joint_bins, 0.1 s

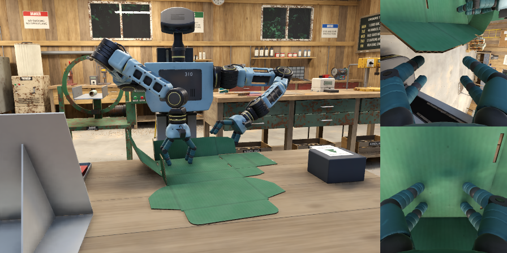R joints 114 16 -128 97 -67 58 -28, 452 -58 17, 0 0 -100, 9 -100 0, 57, tips 19 -37 131, 19 37 131, -19 37 131, -19 -36 131. L joints 71 95 -103 140 -52 29 -85, 303 132 48, 14 -84 -53, -5 -54 84, 58, tips 19 37 131, 19 -37 131, -19 -37 131, -19 37 131. Torso joints 604. Base. Camera 1435 -177 334, -97 16 -20, 17 99 -1

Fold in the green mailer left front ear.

128 128 128 128 128 128 128 126 128 128 128 128 127 128 128 128 128 128 128 128 128 128 128 128 128 128 128 131 128 128 128 128 128 128 128 128 128 128 128 128 128 128 128 128
